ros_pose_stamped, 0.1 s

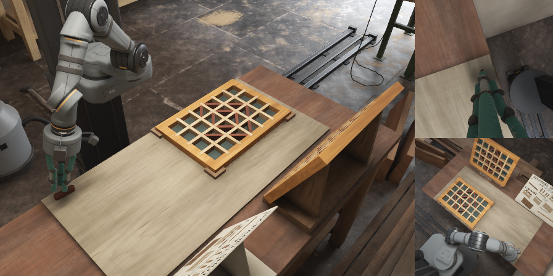R 358 -372 61, -2 -31 -95, -91 -39 15, 21. Base. Camera 1186 -592 963, -50 52 -69, 72 70 1
pose: {position: {x: 0.3582, y: -0.3721, z: 0.0609}, orientation: {x: 0.829, y: -0.536, z: 0.078, w: 0.139}}
gripper: {position: 0.0210}
base: {forward: 0.0000, left: 0.0000, turn_left: 0.000}

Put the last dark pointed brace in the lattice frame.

pose: {position: {x: 0.3590, y: -0.3715, z: 0.0569}, orientation: {x: 0.832, y: -0.532, z: 0.074, w: 0.138}}
